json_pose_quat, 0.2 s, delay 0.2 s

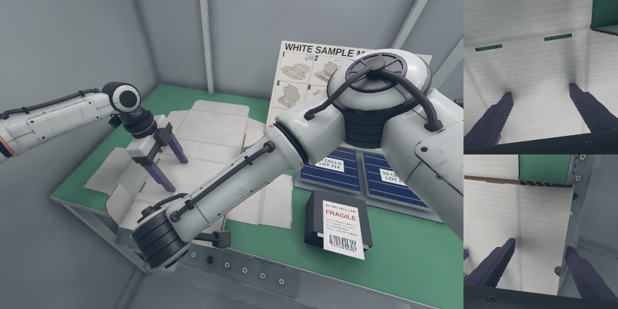R 367 121 868, 44 12 -89, -87 28 -40, 85. L 522 162 878, -6 -28 -96, 98 -21 0, 95. Base. Head 0 48. Camera 147 0 1374, 67 0 -74, 0 -100 0
{"right": {"position": [0.367, 0.121, 0.868], "rotation": [0.218, -0.593, 0.770, -0.091], "gripper": 0.085}, "left": {"position": [0.522, 0.162, 0.878], "rotation": [0.093, 0.768, 0.623, -0.113], "gripper": 0.095}, "base": [0.000, 0.000, 0.000], "head": [-0.001, 0.836]}

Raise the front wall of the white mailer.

{"right": {"position": [0.377, 0.119, 0.884]}, "left": {"position": [0.521, 0.163, 0.870], "rotation": [0.091, 0.768, 0.623, -0.113]}}
